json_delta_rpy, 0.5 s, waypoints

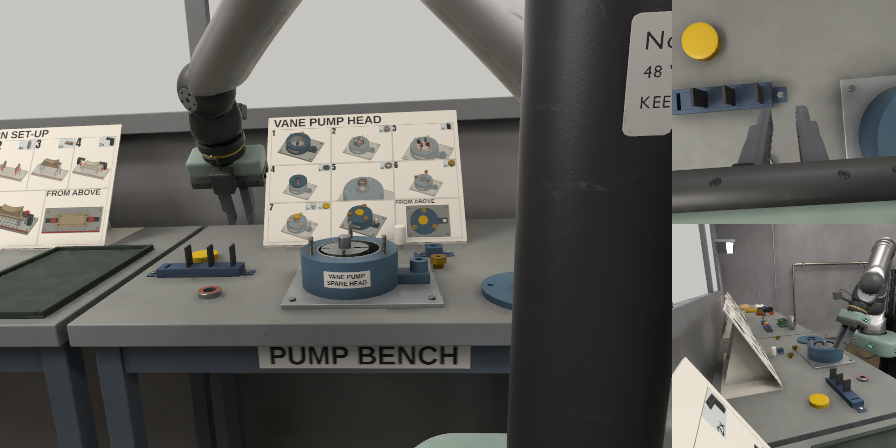R 532 447 113, 47 -1 -88, 0 -100 1, 21. Camera -237 225 272, 97 9 -22, 8 -100 -4

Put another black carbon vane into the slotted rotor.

{"arm": {"position": {"x": 37.2, "y": 109.4, "z": -16.9}, "rotation": {"roll": 0.4, "pitch": 1.7, "yaw": -0.1}}}
